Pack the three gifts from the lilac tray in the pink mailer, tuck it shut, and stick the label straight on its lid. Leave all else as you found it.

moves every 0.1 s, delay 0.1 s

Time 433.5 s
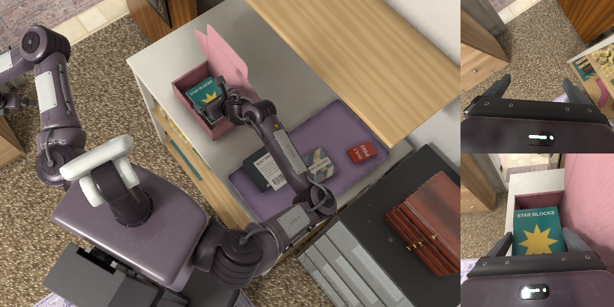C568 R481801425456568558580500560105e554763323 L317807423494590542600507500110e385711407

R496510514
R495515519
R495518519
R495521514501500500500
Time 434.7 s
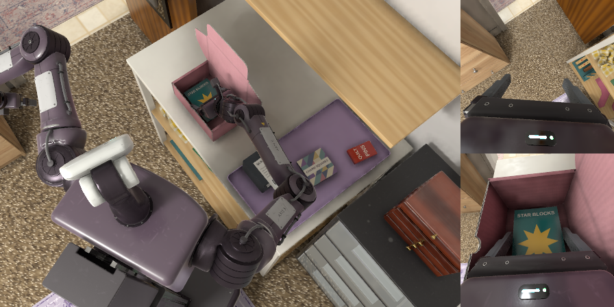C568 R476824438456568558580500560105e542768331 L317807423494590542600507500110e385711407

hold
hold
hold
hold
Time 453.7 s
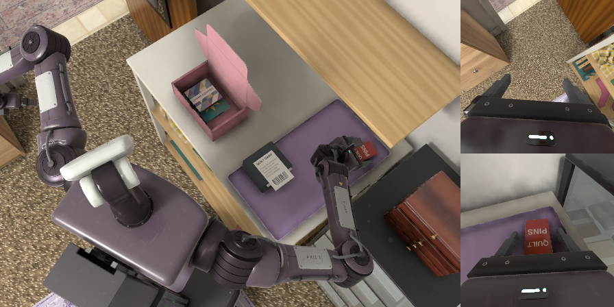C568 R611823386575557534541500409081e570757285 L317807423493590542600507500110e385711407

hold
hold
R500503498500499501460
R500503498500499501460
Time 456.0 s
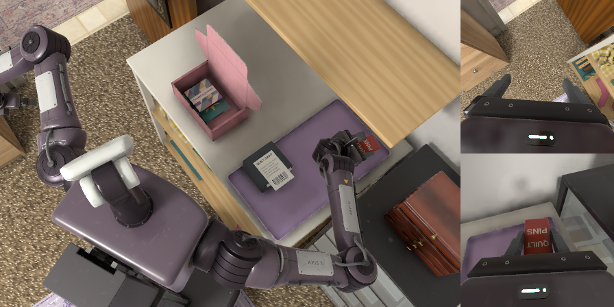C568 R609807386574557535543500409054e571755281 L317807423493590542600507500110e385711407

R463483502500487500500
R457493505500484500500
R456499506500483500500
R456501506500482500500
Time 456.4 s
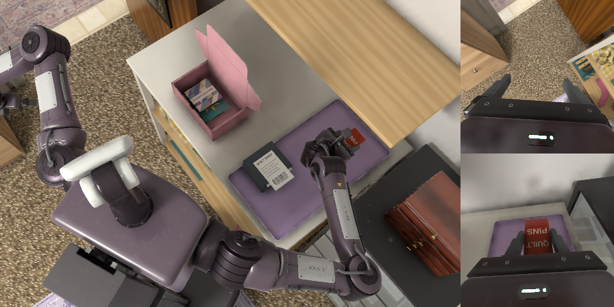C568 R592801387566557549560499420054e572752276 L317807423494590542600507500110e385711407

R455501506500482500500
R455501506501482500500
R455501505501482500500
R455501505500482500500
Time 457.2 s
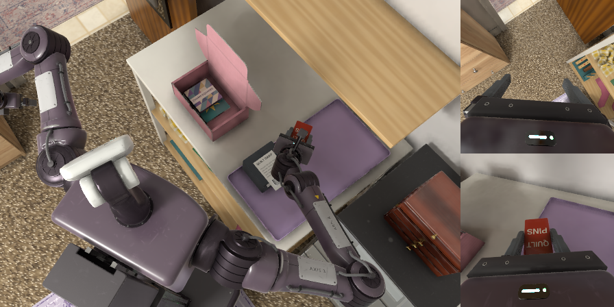C568 R552801393531558576593500463054e573749272 L317807423493590542600507500110e385711407

R454501504501483500500
R455501503501483500500
R454501503500482500500
R454501503500482500500
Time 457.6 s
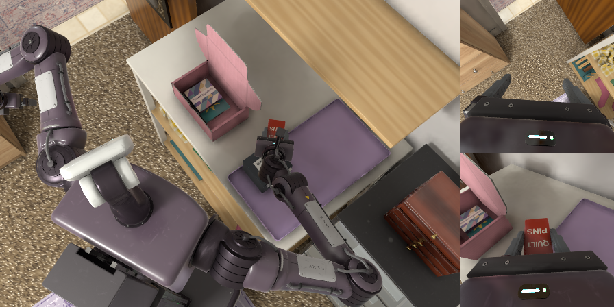C568 R532800395510557582599500488054e572751274 L317807423494590542600507500110e385711407

R454501503500482501500
R455500505500482501500
R455500508500482500500
R457501515500483500500e496509531
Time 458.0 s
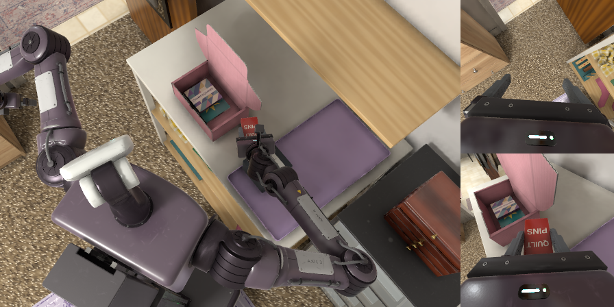C568 R512800397487557581599500516054e571755280 L317807423493590542600507500110e385711407

R459501521500484500500
R464501527500485500500
R469501531500486500500
R473500534500488500500
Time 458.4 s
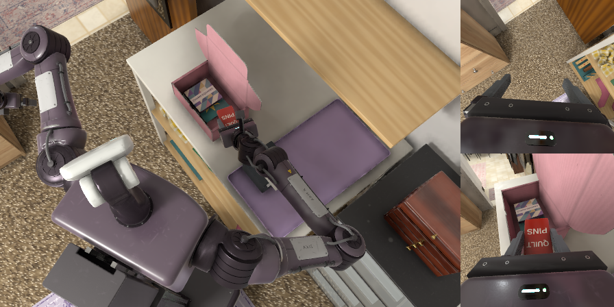C568 R495801408468557576592500539054e568760295 L317807423493590542600507500110e385711407

R475500535500489500500
R476500534500489500500
R478500532500489501500
R482501526500491500500
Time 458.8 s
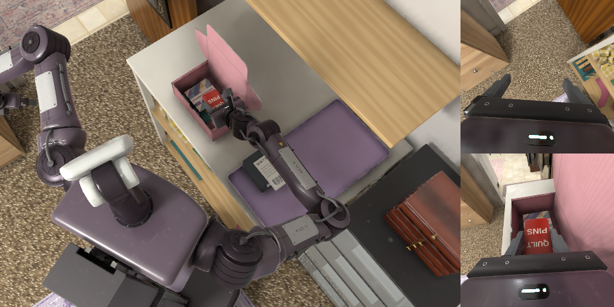C568 R483801424455558568584500555054e561762313 L317807423493590542600507500110e385711407

R487501518501494500500
R494500509
hold
R501500499500500500500
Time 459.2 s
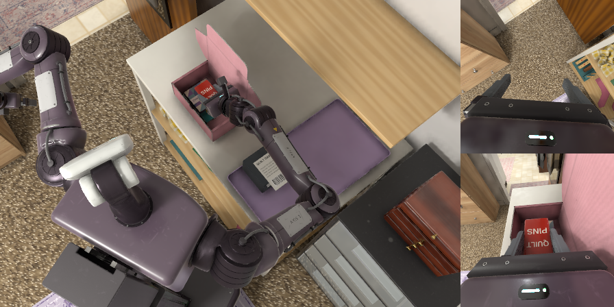C568 R478801431450557565579500561054e555761323 L317807423494590542600507500110e385711407

hold
hold
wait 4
R501500498
hold
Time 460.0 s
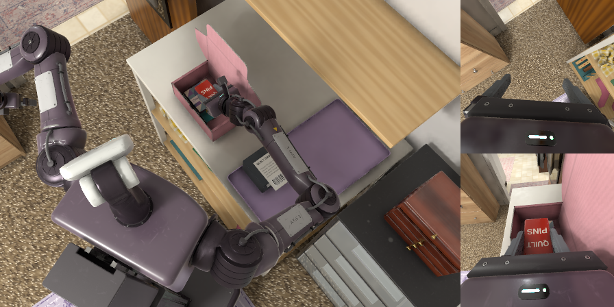C568 R479801431450557565579500561054e555761323 L317807423494590542600507500110e385711407

hold
hold
R497506506
R494511514
R491515518500499500500
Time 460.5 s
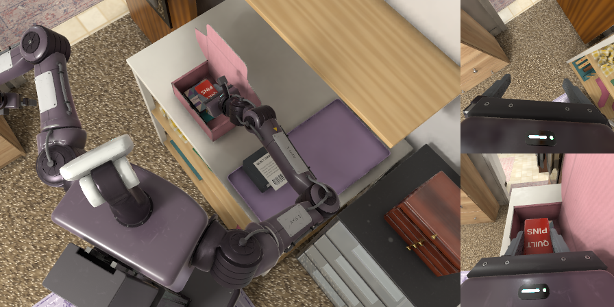C568 R478802432450557565579500561054e554762324 L317807423494590542600507500110e385711407

R490517518
R491521514
R492523510
R495521507
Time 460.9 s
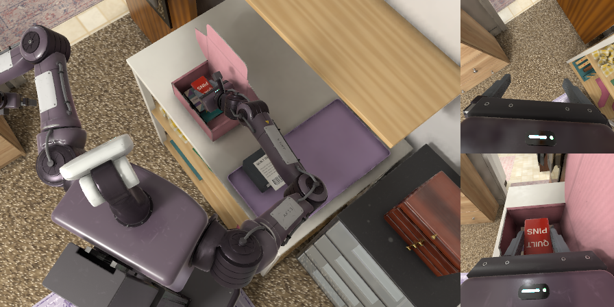C568 R474809440449558564579500562054e547763330 L317807423494590542600507500110e385711407

R497518504
R499515500
R500511499501500500513
R500506499
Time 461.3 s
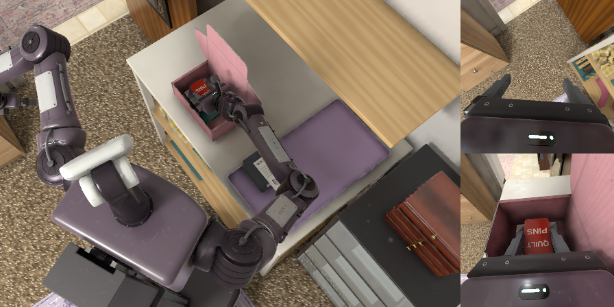C568 R472818442450557564579500562054e543766332 L317807423494590542600507500110e385711407

R500502499500500500500
hold
hold
hold
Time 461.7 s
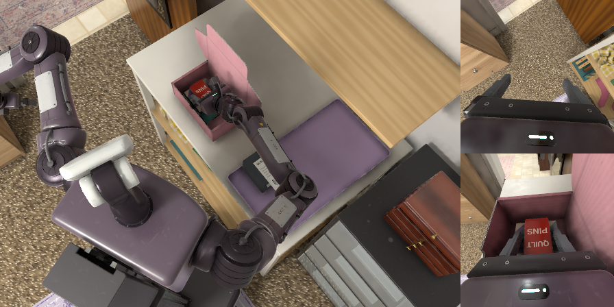C568 R472819442449557565579500562067e543766332 L317807423494590542600507500110e385711407

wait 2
R501492498
R502482497
R507471491
R512466482
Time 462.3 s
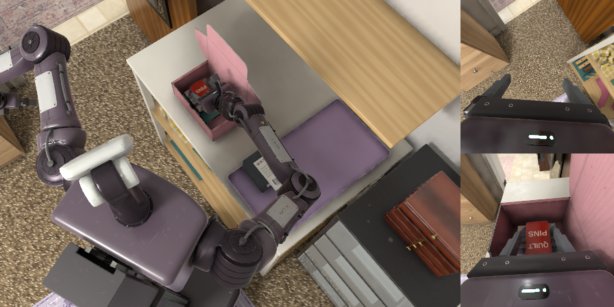C568 R473814441450557565579500562067e544765332 L317807423494590542600507500110e385711407

R515469471
R517476462500501500500
R519486456500502500500
R521492453499503500500
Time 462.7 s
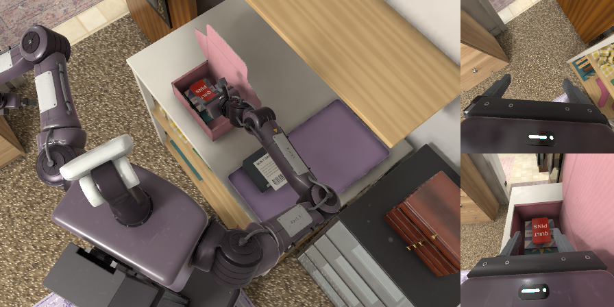C568 R480801428451557565580499560067e556761322 L317807423494590542600507500110e385711407

R522497452499503500500
R521498453499504500500
R515493455499504500500
R506486462500504500500
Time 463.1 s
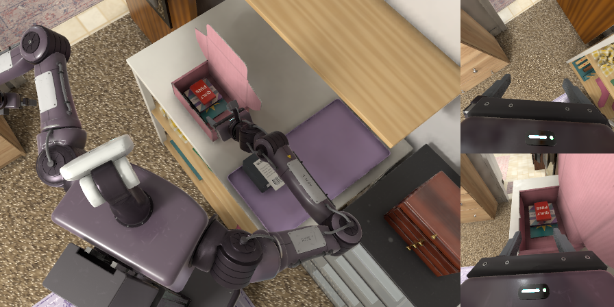C568 R489799408455558567583500556067e566759303 L317807423494590542600507500110e385711407

R489480483500503500500
R474476503
R473478512
R481485509
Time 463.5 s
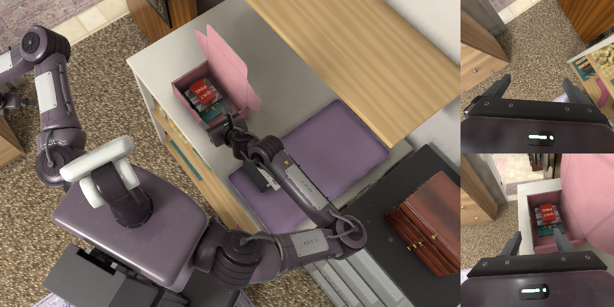C568 R483789403457558569585500553067e568757301 L317807423494590542600507500110e385711407

R491493503
R497498500
hold
hold
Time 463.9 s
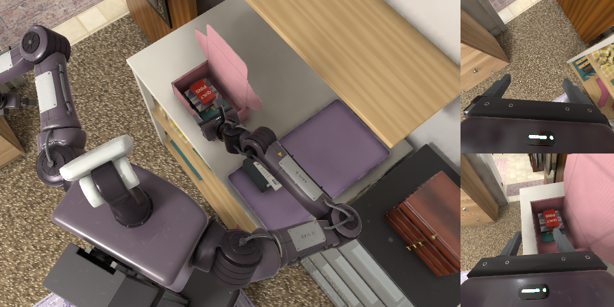C568 R479786405457559569585500553067e566757308 L317807423494590542600507500110e385711407

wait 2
B500501497
B499503488
B497507476
B495511463
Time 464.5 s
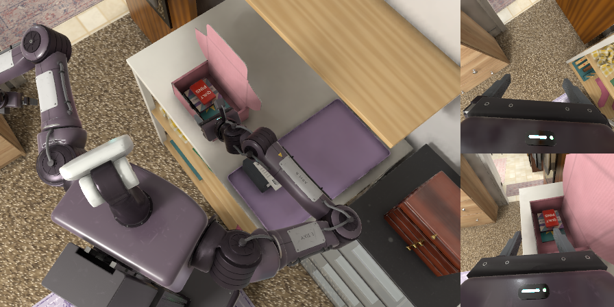C568 R480786404458559569586500552067e566757306 L318807425494590542600507499110e386711408

B495515452
B494517442
B493519435
B493521429
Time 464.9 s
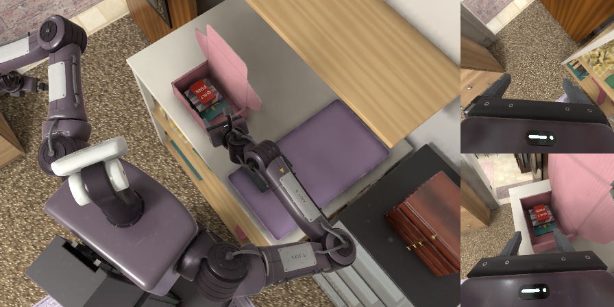C568 R489786399468559575592500539067e560757290 L332807442500590543599507485110e396711416

B493522426
R500501499 B493522425
B493522427
B493521431
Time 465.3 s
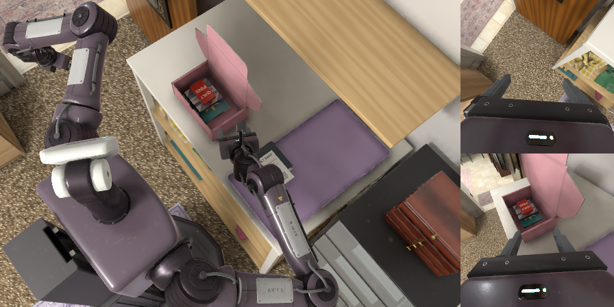C568 R501786388486559580598500518067e546757266 L358807466510590541593507463110e415711426

B493519437
B494516444
B495513454
B496510465
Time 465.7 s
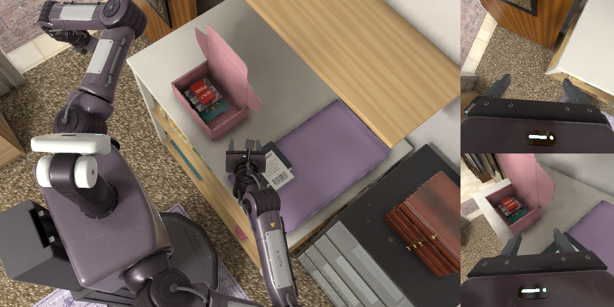C568 R510786377501559581600500498067e530757248 L384807481518591539584507446110e432711431

B498506478
B499503490
hold
hold
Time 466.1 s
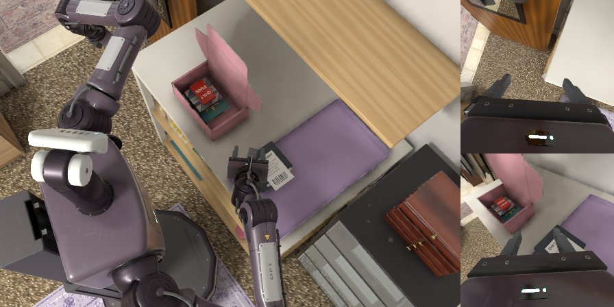C568 R513786372507559581600500491067e523757242 L395807485520591537580507440110e439711431

R500500502500499500500 L506498499500504499496
R501500505500499500497 L515495498500508497489e496489499
R502500507500499500500 L523492498501512495500e490478498
R501499507499498500500 L528490497501515494482e487473497
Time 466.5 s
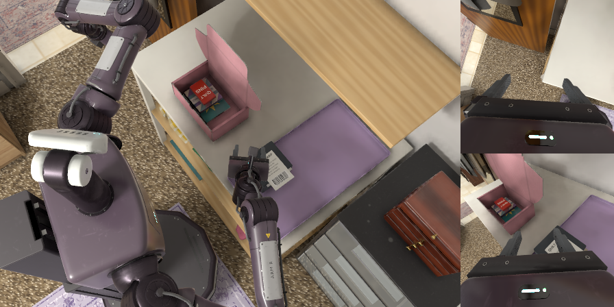C568 R513786374507559581600500492067e523757244 L398806485524590536576505435110e438709431

R502498509499497500500 L531490496501517494500e484473497
R503498512499497500500 L532490497501517494493e482475497
R504499514499497500494 L531489497500517493500e481477496
R504499515499497499490 L530489496500517493493e480480496
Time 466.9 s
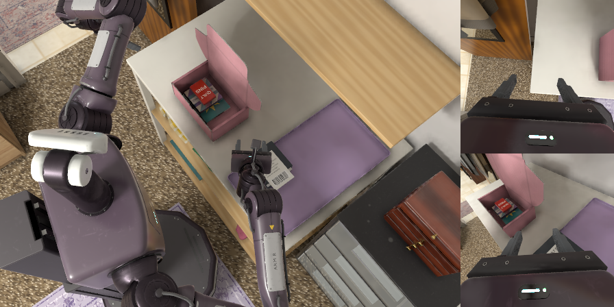C568 R514785378503560580600500495064e525756249 L411801484540587530558501419085e432698430

R504498515499497499500 L531489496501517494500e480481496
R504498516499496500497 L531489496501517494492e479483496
R504498516499496500500 L530489496501517493500e478487497
R504498516499496500496 L530489496501517493493e483493499
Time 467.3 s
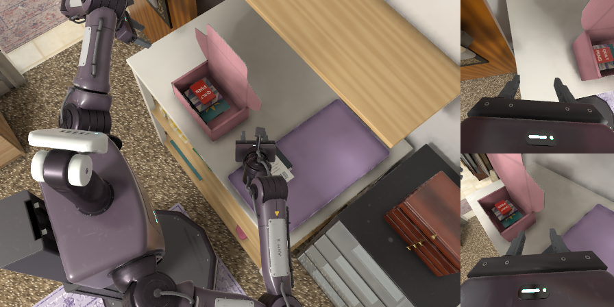C568 R516784386500561579600500501051e527755257 L425796483554582518535497406070e422691429

R504498516499496500500 L530488496501517494500e488497500
R504499516499497500497 L530488495500517494493e486498500
R504498515500497500500 L530489495500517494500e487501501
R504497514500497500497 L529489495501517493493e488504503
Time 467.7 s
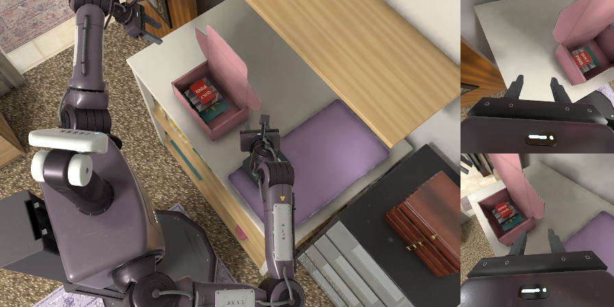C568 R518784393495563578600500506044e528753266 L439791481565576502509495401056e415689429

R504498513499497500500 L529489495501517493500e487505503
R503498512499497499500 L529488495501517494493e484505503
R502499509 L528488495501516494500e486509505
R502499507500498500500 L527489495501515494497
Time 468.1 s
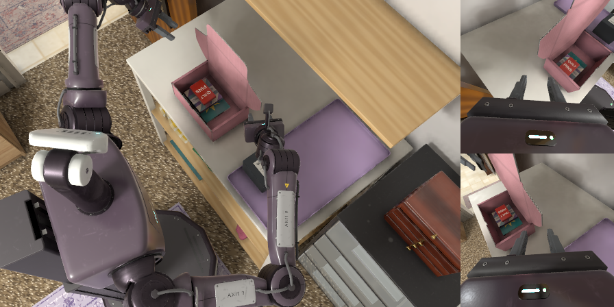C568 R520783400491564577599500511041e528750273 L452786480570570486483497402042e409692431

R502499506 L521492496500513495500
R501499505500499500497 L515494497500509496500e492510503
R500500502 L507496498500504498500e494503501
L502498498e498500500
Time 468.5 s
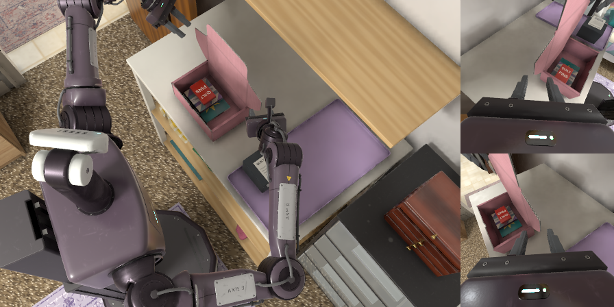C568 R521782403490564576599500513041e528749276 L462782479571565472464499407039e406698433

Le499499500
hold
hold
hold
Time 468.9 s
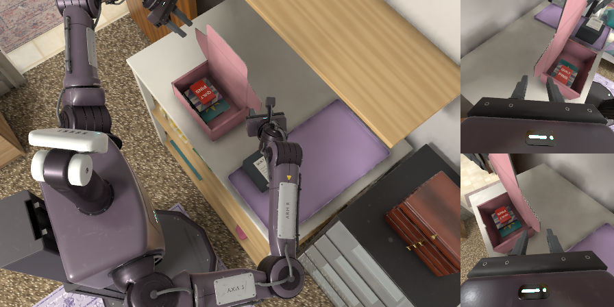C568 R521782403490564576599500514038e527748276 L462782478571564471463500407039e405698434

hold
hold
hold
L500500497
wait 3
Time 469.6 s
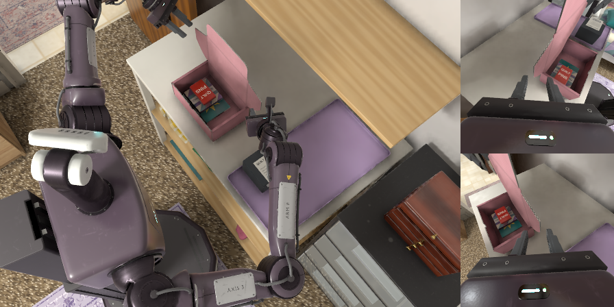C568 R521782403490564576599500514038e527749276 L462782478571564472463500407039e405697433

R498506505 L506506496500501500500
R497512511 L512511493
R496516514 L515515492
R495516514500501500492 L515515491501501500492
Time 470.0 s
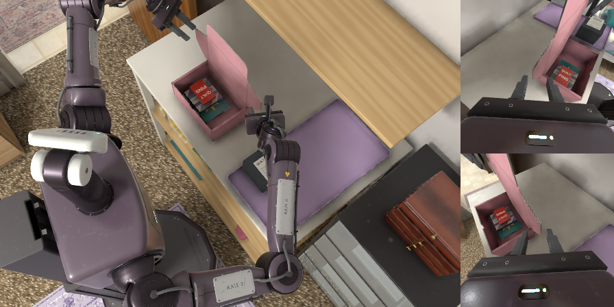C568 R520785407490564576599500514038e527749279 L466785477571564471462499407039e407698434

R493512510 L511512490
R491508504 L505508490
R490504498 L498505490
R489501495500500500492 L494502490500500500492
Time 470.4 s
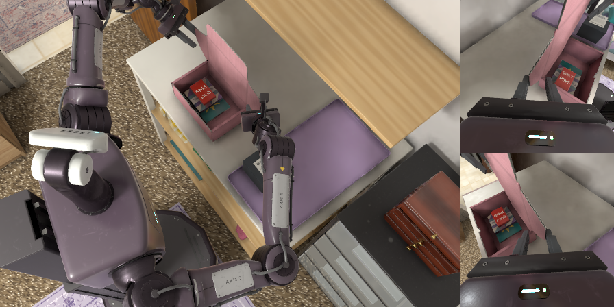C568 R517790411490564576599500513030e525751283 L470790473571564471462500408031e411699434

R489501495500500500492 L493499489
R489501496500500500492 L493500490500500500492
R493501497500500500492 L496500493
R497500498500499500492 L499500497500500500492
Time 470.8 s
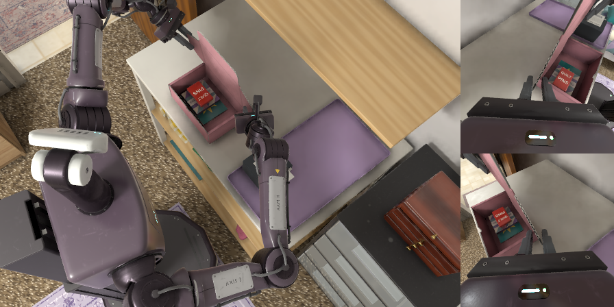C568 R513790409491564576599500512016e525753282 L467790469571564471462500408018e412696433

R500500499500500500493
L500501499500499500495
R499501499500504500496 L499501497500496500500
R497501499500508500500 L499501496500492500497
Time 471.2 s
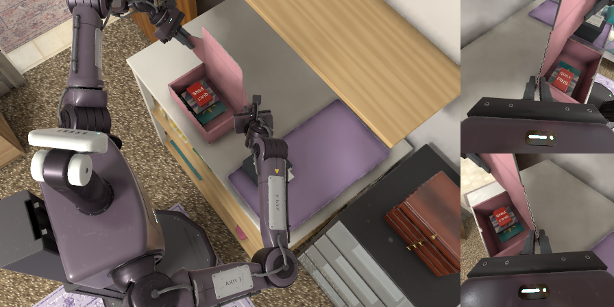C568 R512790409490564576599500513007e525752282 L467790469571564471462500407008e413695433

R496501498501513500497 L498502494500487499500
R493502498501517499500 L497502493500483499497
R493502498501519499500 L496502492501482500500
R492502498501518499500 L496502493501481500500
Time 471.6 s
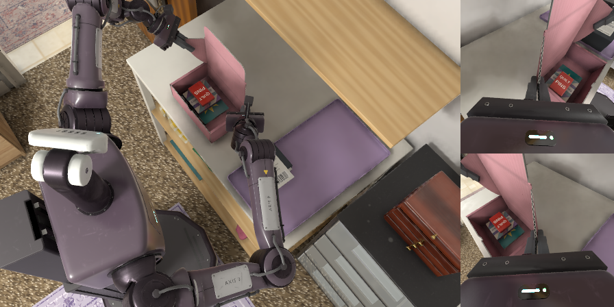C568 R510790410506564577600499492003e523755282 L467790465576563485480500402003e415690430

R492503499501518499500 L496503493501481499500
R491503499501518499500 L496503493501481499497e499485489
R491504500501518499500 L497504492500481499500
R491504500502517499500 L497505492500481499500
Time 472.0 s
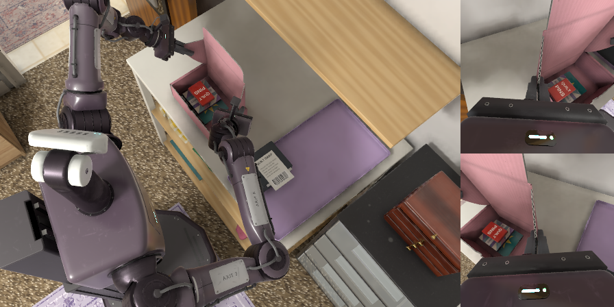C568 R506790410528561574594498466003e520759287 L466790462579561507507502400003e416683425

R491505500502517499500 L497505492500482498500
R491506501502517499500 L497506491500482498500
R490507501502517499500 L498507491500482498500
R490508501502517499500 L498508491500482498500
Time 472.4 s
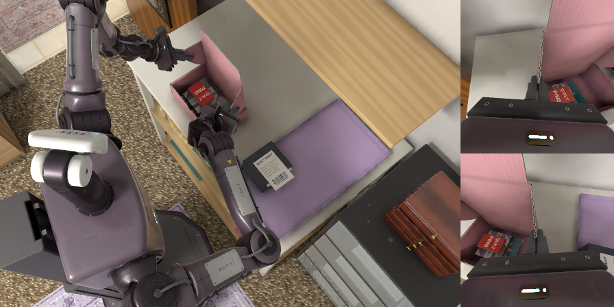C568 R502791410549557566582497442003e516761294 L466791458577557529534503406002e415680423

R490510502503516499500 L498510491500483497500
R489512501504516498500 L498511490500484496500
R489514501505514497500 L497514490501486495500
R489516500505511496500 L496516491502488493500
